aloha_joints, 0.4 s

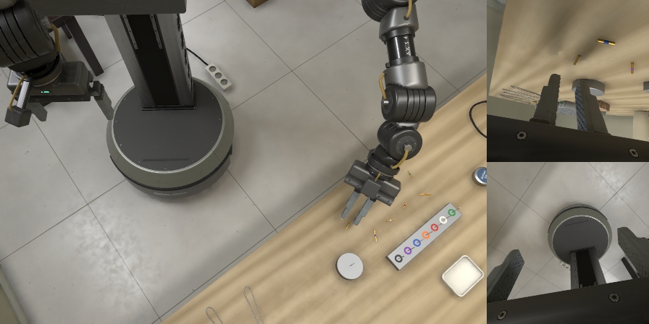R joints 148 -8 -133 101 -28 48 -157, 457 1 1115, 0 0 -100, 0 -100 0, 110. L joints 61 73 -79 76 -31 19 -116, 588 550 843, 60 -38 -70, 54 84 0, 20. Torso joints 703. Camera 828 291 1746, -39 1 -92, 3 100 0
[1.056, 1.279, -1.377, 1.328, -0.547, 0.324, -2.017, 0.18, 2.578, -0.131, -2.329, 1.760, -0.483, 0.832, -2.741, 1.00, 0.703]

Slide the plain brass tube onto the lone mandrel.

[1.042, 1.240, -1.391, 1.251, -0.532, 0.362, -2.061, 0.17, 2.577, -0.131, -2.329, 1.759, -0.483, 0.832, -2.741, 1.00, 0.703]
